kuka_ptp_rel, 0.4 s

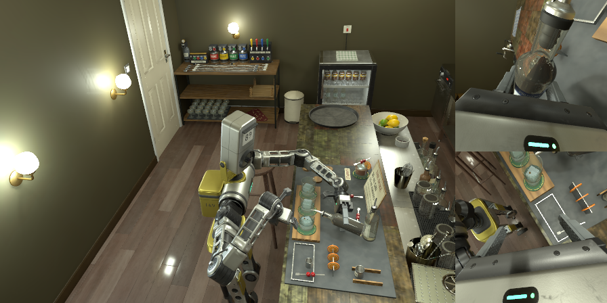R joints 132 82 -84 127 134 -93 -12, 276 -232 223, 18 46 -87, 94 -35 0, 110. L joints 84 20 -85 75 -40 38 35, 531 -114 114, 6 -95 -31, -12 30 -94, 54. Torso joints 479. Base. Camera 361 -1300 1249, -22 82 -54, 98 20 -8

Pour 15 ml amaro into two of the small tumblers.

R: PTP_REL {A1 -0.01, A2 -0.06, A3 -0.01, A4 -0.03, A5 -0.01, A6 0.01, A7 0.02}
L: PTP_REL {A1 1.23, A2 3.19, A3 3.48, A4 -0.96, A5 2.96, A6 10.10, A7 -2.96}
L: GRIP(43.3)
